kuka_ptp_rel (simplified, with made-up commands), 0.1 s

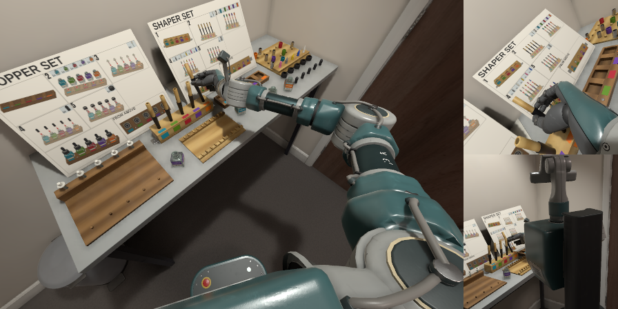R joints 67 40 -80 87 14 -28 149, 732 -44 120, 47 83 -31, 84 -52 -14, 12, tips 15 32 125, 23 59 126, 7 58 125, -10 41 59, -22 41 53. Torso joints 644. Base. Camera 122 -21 533, 53 -14 -83, -25 -97 0

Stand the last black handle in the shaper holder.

PTP_REL {A1 -1.21, A2 0.28, A3 1.22, A4 0.50, A5 -1.63, A6 0.31, A7 0.83}
GRIP(0.0)
